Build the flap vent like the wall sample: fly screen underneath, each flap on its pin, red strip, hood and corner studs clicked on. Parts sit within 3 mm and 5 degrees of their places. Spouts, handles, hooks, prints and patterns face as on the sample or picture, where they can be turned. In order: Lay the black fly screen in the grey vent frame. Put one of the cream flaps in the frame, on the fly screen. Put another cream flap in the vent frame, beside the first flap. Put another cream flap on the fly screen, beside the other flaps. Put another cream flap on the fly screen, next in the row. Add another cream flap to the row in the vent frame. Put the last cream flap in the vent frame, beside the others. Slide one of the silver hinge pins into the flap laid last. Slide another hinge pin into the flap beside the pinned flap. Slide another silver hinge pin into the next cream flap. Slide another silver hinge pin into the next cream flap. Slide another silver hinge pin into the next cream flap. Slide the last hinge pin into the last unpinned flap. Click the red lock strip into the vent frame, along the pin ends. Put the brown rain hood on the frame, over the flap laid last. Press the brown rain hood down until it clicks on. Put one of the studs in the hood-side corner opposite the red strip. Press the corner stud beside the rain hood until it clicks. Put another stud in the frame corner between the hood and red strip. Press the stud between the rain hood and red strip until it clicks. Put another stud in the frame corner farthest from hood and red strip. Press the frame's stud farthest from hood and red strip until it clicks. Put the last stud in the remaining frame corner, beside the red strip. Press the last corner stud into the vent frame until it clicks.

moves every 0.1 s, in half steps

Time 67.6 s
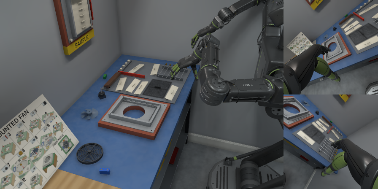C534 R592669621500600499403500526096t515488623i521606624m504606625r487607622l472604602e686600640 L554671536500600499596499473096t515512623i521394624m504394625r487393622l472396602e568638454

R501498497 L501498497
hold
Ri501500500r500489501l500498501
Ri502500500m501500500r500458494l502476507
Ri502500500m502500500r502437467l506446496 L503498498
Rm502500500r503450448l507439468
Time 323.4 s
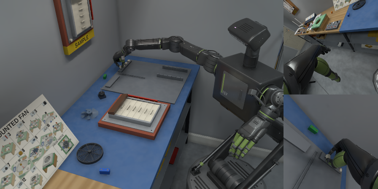C534 R460720666508596528407497536005t515532624i516560625m507544564r490541557l479541552e555672642 L596686429501600500589500545096t515512623i521394624m504394625r487393622l472396602e679670405

R492474407
R491486398499498498500m500501499r500501499l500501499
R492492396499496498500
R492490396500496500500
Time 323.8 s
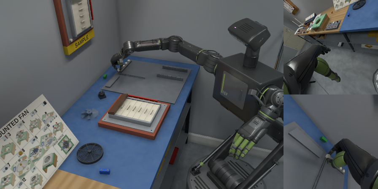C534 R458716645507596528406497534005t516532624i516560625m507545562r490542556l478542551e552671640 L596686429501600500589499545096t515512623i521394624m504394625r487393622l472396602e679670405

R493490395
R493490395500496500500e467480471
R492490396
R493488397500498500500
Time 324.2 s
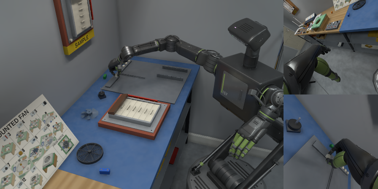C534 R456714622506596529405497532005t516532624i516560625m507545562r490542556l478542551e546668634 L596686429501600500589500545096t515512623i521394624m504394625r487393622l472396602e679670405

R493490397500496500500
R493490397
R493490397499498498500e458480446
R492488396499496498500e460478442
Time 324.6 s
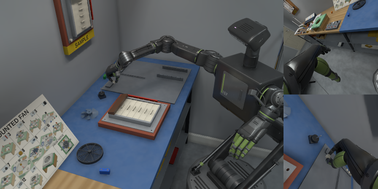C534 R455713600506595529405497530005t516532624i516560625m507545562r490542556l478542551e537664624 L596686429501600500589499545096t515512623i521394624m504394625r487393622l472396602e679670405

R492488396e462478439
R493490397500498500500
R493488397500496500500
R494490399
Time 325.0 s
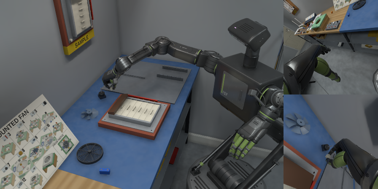C534 R453710577506595529404497527005t516532624i516560625m507545562r490542556l478542551e529660610 L596686429501600500589499545096t515512623i521394624m504394625r487393622l472396602e679670405

R494490399500498500500
R494490399500496500500
R493490397e480488415
R493490397498496501500
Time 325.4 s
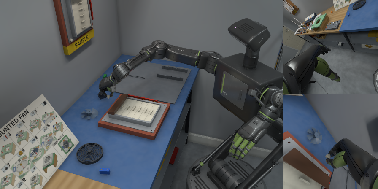C534 R451709555506595529403498525005t516532624i516560625m507545562r490542556l478542551e524659592 L596686429501600500589499545096t515512623i521394624m504394625r487393622l472396602e679670405

R494486399
R495490401501498502500
R493494402501496502500
R495510415
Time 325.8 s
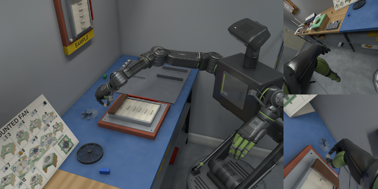C534 R450707535504595530403497523005t516532624i516560625m507545562r490542556l478542551e522659571 L596686429501600500589499545096t515512623i521394624m504394625r487393622l472396602e679670405

R497536440
R496550469
R498548489
R500532500
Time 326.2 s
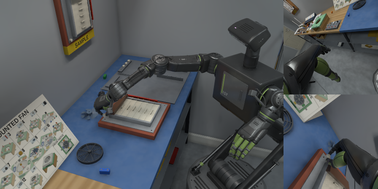C534 R449717523504595530403497522005t516532624i516560625m507545562r490542556l478542551e523666561 L596686428501600500589499545096t515512623i521394624m504394625r487393622l472396602e679670405

hold
R502500503
hold
hold
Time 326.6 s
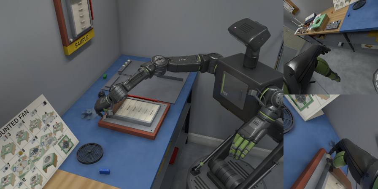C534 R449718523504595530403497522005t516532624i516560625m507545562r490542556l478542551e522667561 L596686429501600500589499545096t515512623i521394624m504394625r487393622l472396602e679670405

hold
hold
R502498506
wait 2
R499498503
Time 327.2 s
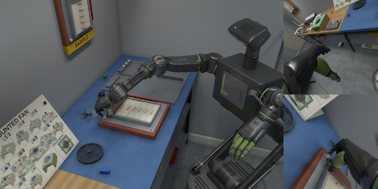C534 R449718524504595530403497522005t516532624i516560625m507545562r490542556l478542551e522666562 L596686429501600500589499545096t515512623i521394624m504394625r487393622l472396602e679670405

hold
hold
R502500503t502510497r500501499
R502504503
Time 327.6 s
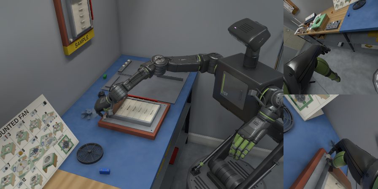C534 R449719524504595530403497522005t516532624i516560625m507545562r490543556l478542551e522667562 L596686429501600500589499545096t515512623i521394624m504394625r487393622l472396602e679670405

R499506506
R499506506
R500504507
hold
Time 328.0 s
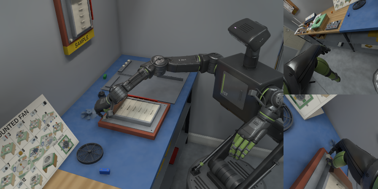C534 R448720524504595530403497522005t516532624i516560625m507545562r490543555l478542551e522667562 L596686429501600500589499545096t515512623i521394624m504394625r487393622l472396602e679670405

R501500504
hold
hold
R500500507e501492502
R499502510
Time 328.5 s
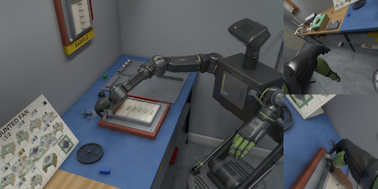C534 R448721525504595530403497522005t516532624i516560625m507545562r490543555l478542551e522667563 L596686429501600500589499545096t515512623i521394624m504394625r487393622l472396602e679670405

R498500508
R499502506
R499502506
R501502504
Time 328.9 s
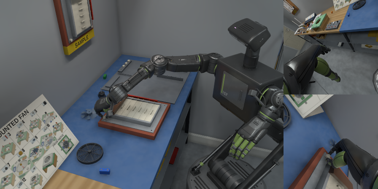C534 R448721526504595529403497522005t516532624i516560625m507545562r490543555l478542551e522667563 L596686429501600500589499545096t515512623i521394624m504394625r487393622l472396602e679670405

R501502504
R502504503
R501504502
R501506502
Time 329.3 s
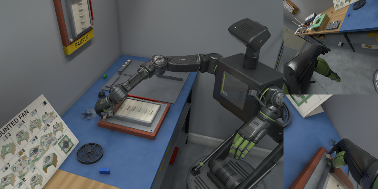C534 R448722526504595529403497522005t516532624i516560625m507545562r490543555l478542551e522667563 L596686429501600500589499545096t515512623i521394624m504394625r487393622l472396602e679670405

R501502502
R501502502
hold
hold
